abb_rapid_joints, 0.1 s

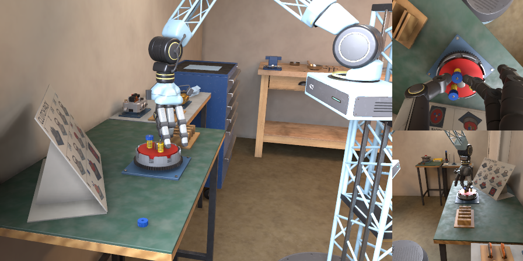R joints 37 52 48 110 123 -45 112, 681 -9 963, 0 0 -100, -38 93 0, 22, tips 0 -25 176, 30 97 176, 0 21 177, -30 104 173. Torso joints 629. Base. Camera 664 1191 1353, -7 -95 -30, -100 6 3
MoveAbsJ [36.6,52.3,47.7,110.2,123.2,-44.6,112.3], vmax, fine, tool0;
g_MoveTo 22.5;
Set_thumb [0.0,-25.3,175.8];
Set_index [30.3,97.5,175.5];
Set_middle [0.0,20.5,177.2];
Set_ring [-30.3,104.4,172.6];
Set_torso [629.4];
Set_base [0.0,0.0,0.0];

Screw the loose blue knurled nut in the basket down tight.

MoveAbsJ [37.5,53.0,48.9,110.6,121.7,-45.2,105.9], vmax, fine, tool0;
g_MoveTo 23.8;
Set_thumb [0.0,-26.2,175.8];
Set_index [30.3,96.7,176.0];
Set_middle [0.0,21.4,177.2];
Set_ring [-30.3,106.5,171.0];
